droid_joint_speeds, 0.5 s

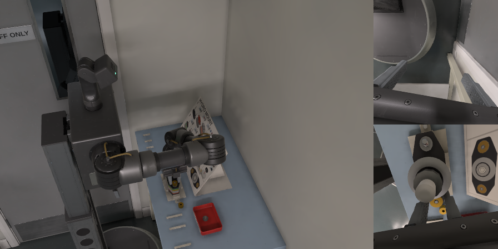R joints 88 0 -118 120 -64 -16 113, 338 -38 943, 0 4 -100, 100 5 0, 29. L joints -38 10 -10 84 0 -39 2, 71 276 587, 9 -1 -100, 21 98 1, 110. Torso joints 865. Camera 112 -1164 2381, 18 71 -68, 97 -26 -1

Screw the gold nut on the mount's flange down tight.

[0.03, -0.03, -0.03, -0.01, 0.00, 0.03, -0.83, 0.73, 0.00, 0.00, 0.01, -0.01, -0.01, 0.01, 0.01, 0.00, 0.000]
